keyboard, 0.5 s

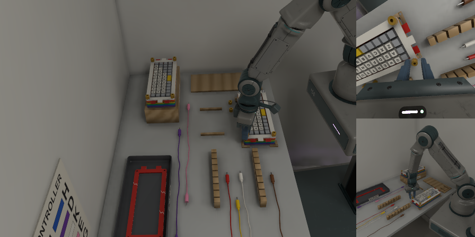R 175 919 901, 0 100 1, -36 0 -93, 26. Base. Camera 980, -5 68 73, 100 7 0

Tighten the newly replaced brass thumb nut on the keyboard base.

> f1 q56
